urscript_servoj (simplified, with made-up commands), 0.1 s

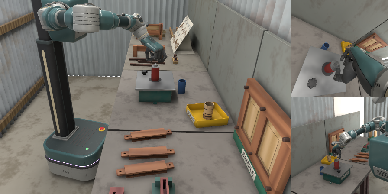R joints 101 35 -106 114 55 -76 92, 544 -38 182, 1 0 -100, 100 -9 1, 17, tips 17 25 106, 17 70 108, 6 43 74, -10 40 64, -22 40 58. Torso joints 569. Base. Camera 826 -1179 634, -24 84 -48, 96 29 1
servoj([1.7646, 0.6034, -1.8534, 1.9895, 0.9685, -1.3210, 1.6076])
rq_move(210)
set_thumb([0.017, 0.025, 0.106])
set_index([0.017, 0.070, 0.108])
set_middle([0.006, 0.043, 0.074])
set_ring([-0.010, 0.040, 0.064])
set_little([-0.022, 0.040, 0.058])
set_torso([0.569])
set_base([0.000, 0.000, 0.0000])

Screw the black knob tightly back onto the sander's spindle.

servoj([1.7707, 0.6043, -1.8469, 1.9879, 0.9798, -1.3251, 1.5993])
set_thumb([0.016, 0.024, 0.107])
set_ring([-0.010, 0.040, 0.066])
set_little([-0.021, 0.040, 0.058])
